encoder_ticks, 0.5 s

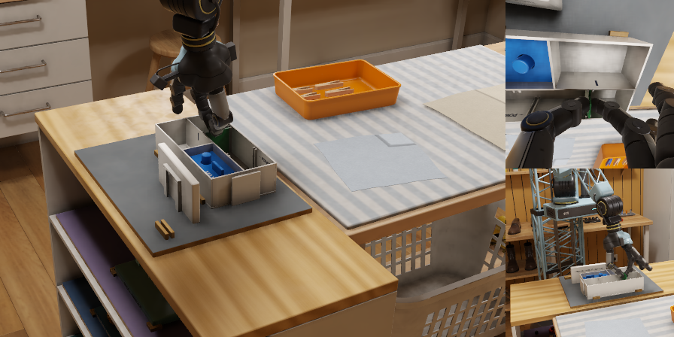R joints 28 49 25 95 -26 28 -67, 823 -112 84, 23 6 -97, 24 96 12, 0, tips 0 -11 174, 30 95 177, 0 9 177, -30 103 173. Torso joints 571. Camera -104 -1151 755, 62 62 -48, 72 -70 2
2367,2604,2331,3134,1753,2367,1290,0,0,-11,174,30,95,177,0,9,177,-30,103,173,571

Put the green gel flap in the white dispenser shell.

2371,2594,2337,3134,1757,2378,1288,0,0,-13,175,30,95,177,0,10,177,-30,101,174,571
